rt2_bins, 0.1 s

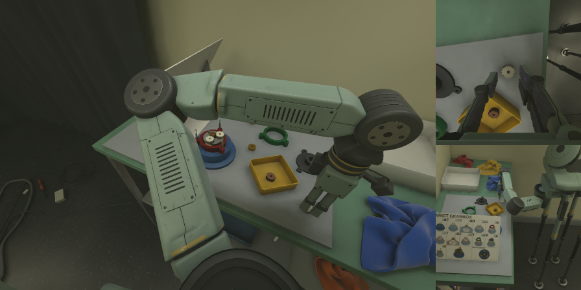R 500 -137 63, 0 0 -100, -96 27 0, 38. Base. Head 18 45. Camera 233 25 459, 67 22 -71, 31 -95 0

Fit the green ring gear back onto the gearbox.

0 128 128 122 128 128 128 175 128 128 128 128 128
